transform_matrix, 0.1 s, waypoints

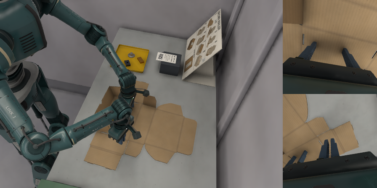R 493 -201 97, 2 4 -100, -45 -89 -5, 7. L 503 24 16, 9 -2 -100, -18 -98 0, 80. Base. Camera 552 -803 1016, 0 69 -72, 99 9 8
right matrix: 0.893 -0.449 0.023 0.493 -0.450 -0.892 0.039 -0.201 0.003 -0.045 -0.999 0.097; gripper: 0.007
left matrix: 0.978 -0.184 0.093 0.503 -0.184 -0.983 -0.017 0.024 0.095 0.000 -0.995 0.016; gripper: 0.080
base: 0.000 0.000 0.000

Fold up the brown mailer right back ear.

right matrix: 0.955 -0.293 0.041 0.514 -0.293 -0.956 -0.005 -0.221 0.041 -0.008 -0.999 0.072; gripper: 0.000
left matrix: 0.979 -0.183 0.093 0.502 -0.183 -0.983 -0.017 0.024 0.095 0.000 -0.995 0.007
